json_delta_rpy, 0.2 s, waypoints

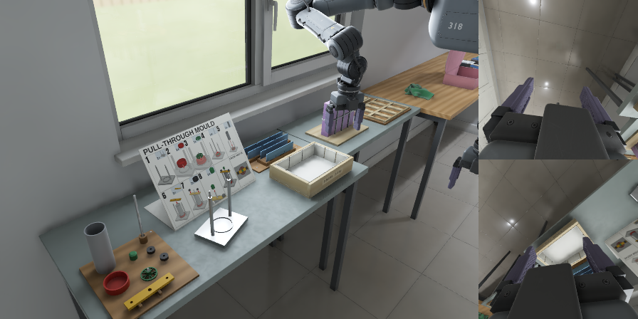R 255 -279 295, 0 0 -100, 86 -50 0, 94. L 199 121 208, 0 0 -100, 0 -100 0, 94. Base. Camera 1229 264 799, -58 -64 -51, -73 68 -2

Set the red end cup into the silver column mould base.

{"right": {"position": {"x": 0.2, "y": -0.2, "z": -0.1}, "rotation": {"roll": 0.0, "pitch": 0.1, "yaw": 0.0}}, "left": {"position": {"x": 0.0, "y": -0.2, "z": -0.1}, "rotation": {"roll": 0.0, "pitch": 0.1, "yaw": 0.0}}, "base": {"forward": 0.5, "left": -0.5, "turn_left": -0.2}}
